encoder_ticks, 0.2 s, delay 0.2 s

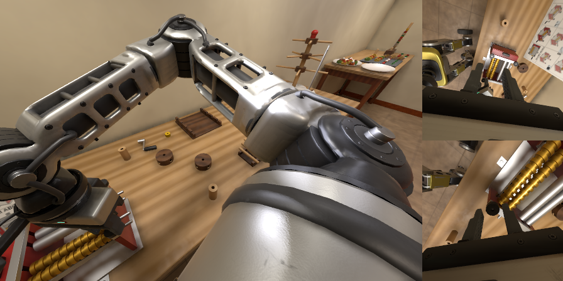R joints 106 17 -103 117 -80 76 151, 317 -11 1000, 0 0 -100, 81 59 0, 36. L joints 138 47 -98 98 -53 111 136, 359 215 1267, 0 0 -100, 98 -17 0, 37. Torso joints 445. Base. Head -52 42. Camera 91 -66 1325, 45 -59 -67, -79 -61 0
3250,2247,880,3380,1139,2916,3764,36,3617,2579,932,3163,1448,3315,3597,37,445,0,0,2048,1452,2527

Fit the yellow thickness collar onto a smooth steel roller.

3286,2350,888,3367,1157,2977,3637,36,3617,2578,932,3163,1448,3315,3598,37,445,0,0,2048,1453,2527
